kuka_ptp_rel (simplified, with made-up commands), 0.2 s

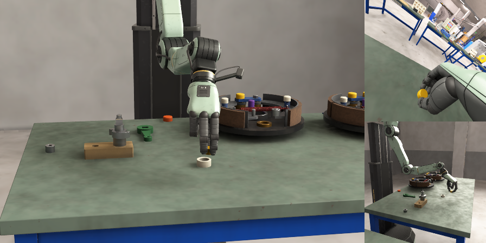R joints -18 19 87 -13 -71 20, 685 176 903, 0 -1 -100, 100 -2 0, 20, tips 20 37 149, 31 77 149, 8 76 149, -13 51 68. Torso joints 734. Base. Camera 2111 190 1349, -96 -6 -26, -6 100 0

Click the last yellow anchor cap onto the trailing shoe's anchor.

PTP_REL {A1 -5.48, A2 -3.66, A3 6.22, A4 -2.07, A5 -3.14, A6 3.24}
GRIP(5.7)
